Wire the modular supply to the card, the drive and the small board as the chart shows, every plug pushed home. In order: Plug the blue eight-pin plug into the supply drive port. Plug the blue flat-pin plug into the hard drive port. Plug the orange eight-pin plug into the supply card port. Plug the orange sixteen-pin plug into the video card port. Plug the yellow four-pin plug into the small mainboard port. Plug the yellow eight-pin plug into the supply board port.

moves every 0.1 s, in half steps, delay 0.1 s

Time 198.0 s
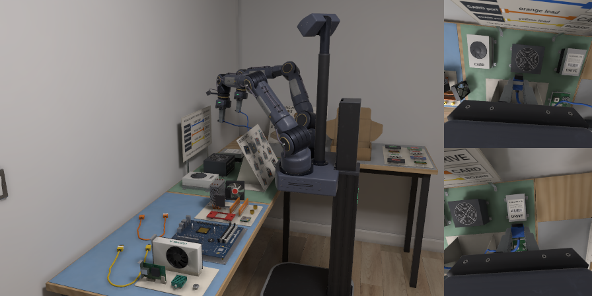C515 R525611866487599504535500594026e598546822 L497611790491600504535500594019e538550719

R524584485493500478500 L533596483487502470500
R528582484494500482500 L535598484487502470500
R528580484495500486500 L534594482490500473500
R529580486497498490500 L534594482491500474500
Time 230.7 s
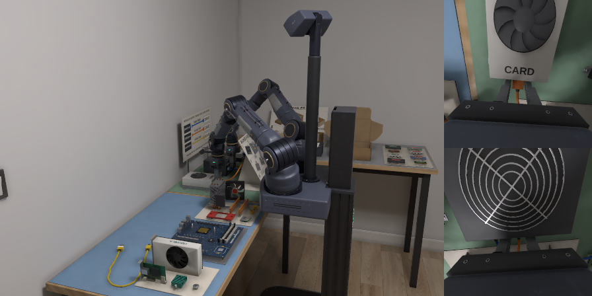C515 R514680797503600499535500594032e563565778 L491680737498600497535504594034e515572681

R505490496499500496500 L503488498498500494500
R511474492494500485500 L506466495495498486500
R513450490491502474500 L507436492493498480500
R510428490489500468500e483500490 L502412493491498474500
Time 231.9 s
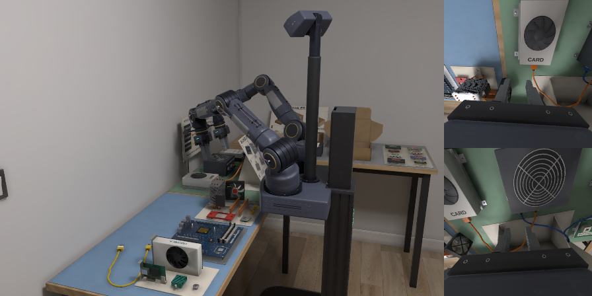C515 R503649781525596488544500590032e556557768 L478645725520597487543503590034e505565668

R451448414507516517503 L442452426504516505503
R453450416509516516500 L444456424503516508500
R454452415510516517500e501472467 L447456425505516506500
R456452411510516517500e502474466 L447456422504518505500
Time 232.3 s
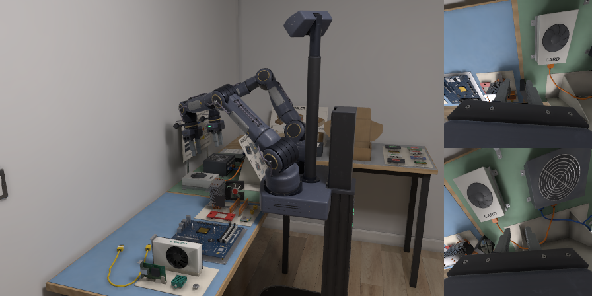C515 R492638764513599492555499584035e556549759 L465635709515598487554502584036e502557656

R460454413512516516500e497476462 L453462423504516505500
R459456408512518516500 L451462420504516505500
R461458407514518515500 L452462418504518505500
R462462409514516515503 L452466418504518505503
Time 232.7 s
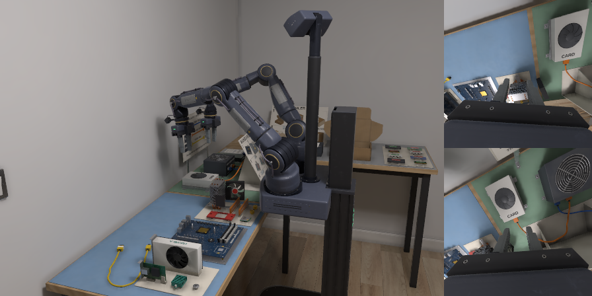C515 R483628745500600500565500576035e556543751 L453626693510599489564502577037e501551644

R464462407514516515500 L455468419505516504504
R467464408514518515500 L457470418505516504500
R467468405515518514505 L455472416505518504500
R470472405514518512500 L458476417505518504500
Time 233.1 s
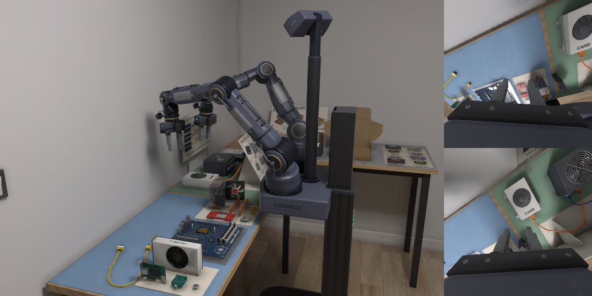C515 R474620724490599511574500567036e552540739 L443619675506599492574501568041e500547632

R467474402514518512500 L456480413502516503500
R469478404516518511500 L456482413502516503500
R469484404516518511500e453518423 L457488415504518502504
R471488404516518511500e454526417 L460492415504518502500
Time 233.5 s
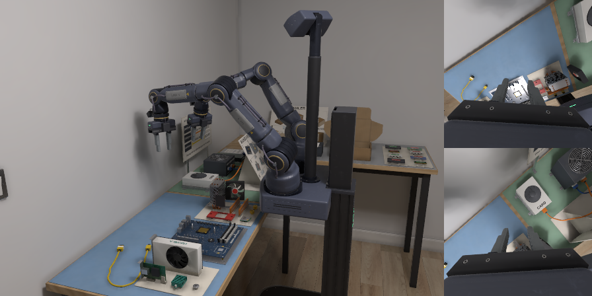C515 R467615704484596524583499556040e544540724 L433615657503600494582501558041e499547622

R475492416512516509503 L465494426504516502500
R484494437509512506500 L475496446501512502500
R491496464506506505500 L487498470501506502500
L497498490
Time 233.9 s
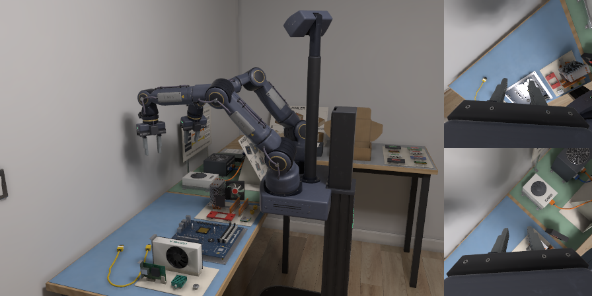C515 R461613686482592535589499546040e536546708 L425614640502600497588500548045e497549615

hold
R504498502 L502498503
hold
hold
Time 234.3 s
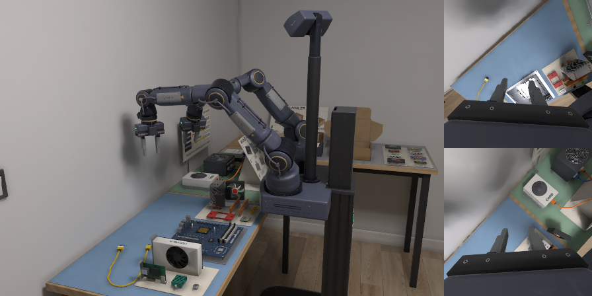C515 R460613684481591537589500545043e536546706 L424614639501600497588500547045e497549614

hold
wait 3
R502498503 L504498502
R502500506 L504498505
hold
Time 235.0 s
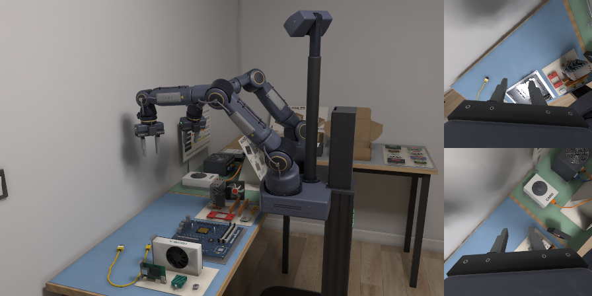C515 R460613684481591536589500545043e536546706 L424614639501600497588500547045e497549614

hold
R504498502
hold
B500502500
B500507500
B500516500
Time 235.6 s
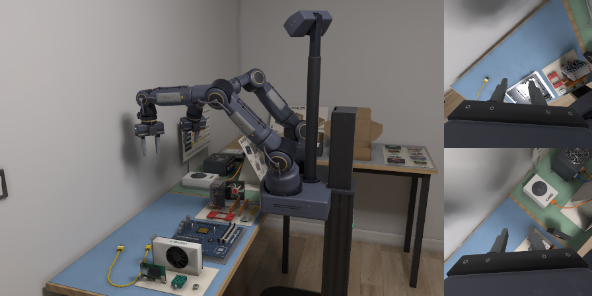C515 R460613684481591536589500545043e536546706 L424614639501600497588500547045e497549614

L503498498 B499526500
R501498494 B499534500
B499542500
B499550500
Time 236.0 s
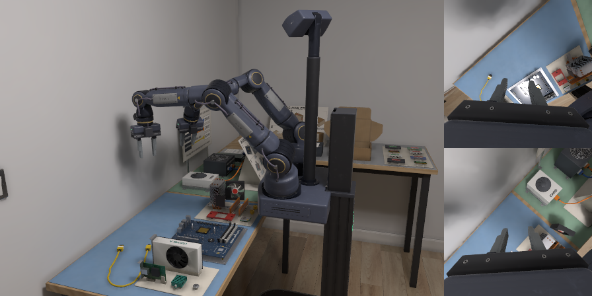C515 R457613675481591536589500545043e533546696 L421614630501600497588500547045e494549604

L500500497 B499556500
B499560500
B499564500
B499567500
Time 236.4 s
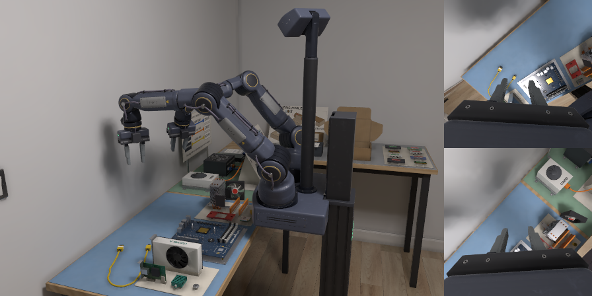C515 R449613652481591536589500545043e525546674 L413614607501600497588500547045e486549582

B499569500
B499569500
B499568500
B499565500
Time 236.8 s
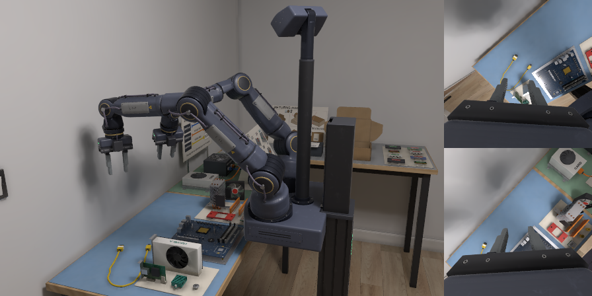C515 R439613624481591536589500545043e514546645 L402614579501600497588500547045e475549554

B499564500
B499558499
B499553500
B499547500
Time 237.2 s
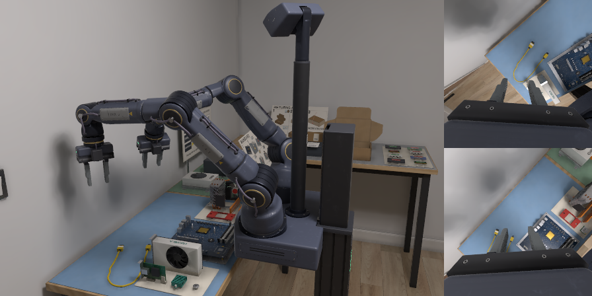C515 R429613598481591537589500545043e505546620 L393614553501600497588500547045e466549528

B499539500
B499531500
B500522500
B500513500
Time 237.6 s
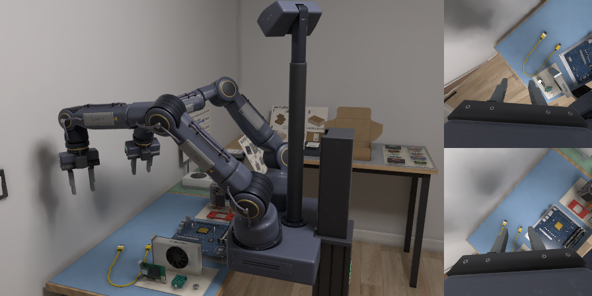C515 R424613581481591537589500545043e499546603 L387614536501600497588500547045e460549511

hold
hold
R507514502500510500500 L506514501500510500500 B500500500
R507534500500522500500 L504534499500522500500
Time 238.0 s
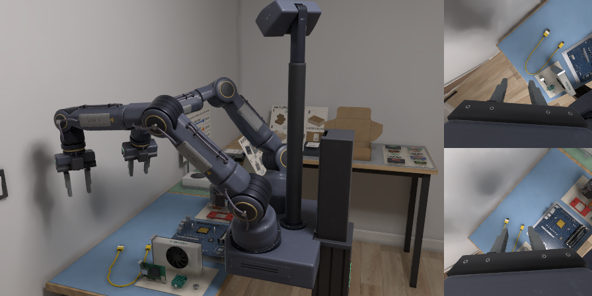C515 R423613579481591536589500545043e498546600 L386614534501600497588500547045e459549508

R508564497500528500500 L503564498500528500500
R510586503500530500500 L506586501500528500500
R511594504500528500500 L508594504500526500500
R511596504500526500500 L508596504498526501500
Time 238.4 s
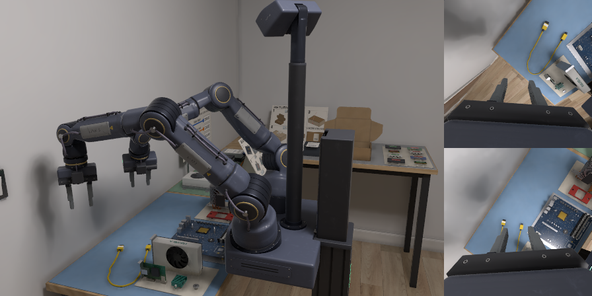C515 R424626579489591539596500527043e494550596 L387627533501600497595500530045e457551507

R510600503498524501500 L507598502498524501500
R508598501498522501500e464546489 L504596502500522500500
R508598501500520500500e464552489 L504598502501520502500
R506598501500516500500 L506598501501518502500
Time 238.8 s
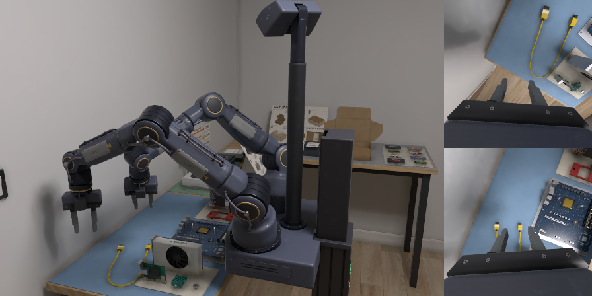C515 R425648579496591541600500509043e487559593 L387649534501600496599500512045e452557507

R506594501498512501500 L506594501500514500500
R507592502498510501500 L504592502500510500500
R504570502500506500500 L501570502
R503548500 L503546500
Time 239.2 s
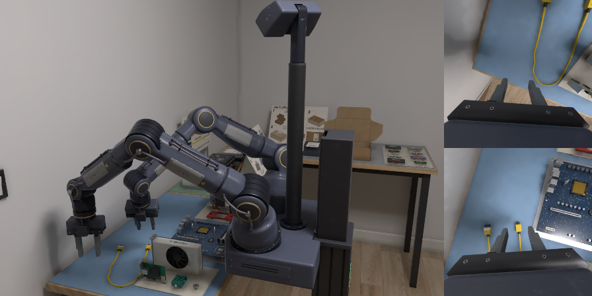C515 R426669579501591541600500498043e480570589 L388670534500600497600500501045e445566508

R503520500 L503520500
hold
hold
hold
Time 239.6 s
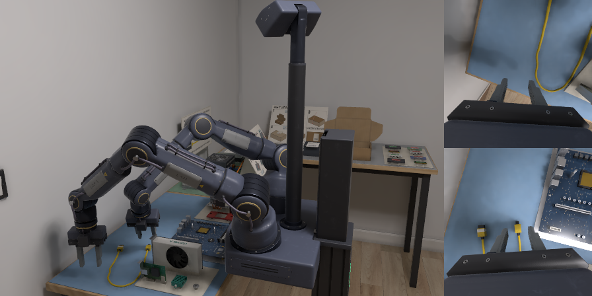C515 R426676579501591541600500497043e479574588 L388677534500600497600500500045e443570508

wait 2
R501516504500500500494
R499534506
R499546506
R502546503498500501500
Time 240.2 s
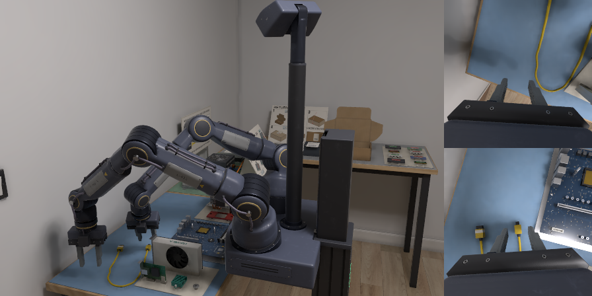C515 R426679580501591541600500497043e477577588 L388677534500600497600500500045e443569508

R502538503
R501524502e490522503
R503510500e492514506
R503502500
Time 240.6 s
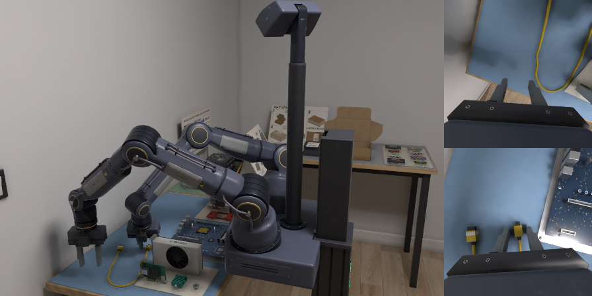C515 R425688580501591540600500497037e475582587 L388676534500600497600500500045e443569508

hold
R503498500500500500463
hold
hold
